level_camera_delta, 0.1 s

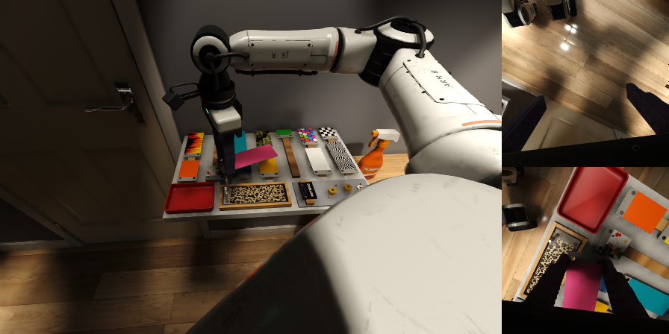R -65 360 368, 0 100 1, -41 -1 91, 55. L -404 207 16, 0 100 0, -76 0 -65, 128. Base. Head -40 46. Camera 461, 0 72 70, 100 0 0

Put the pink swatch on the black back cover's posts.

R513501470499528500489 L500500500
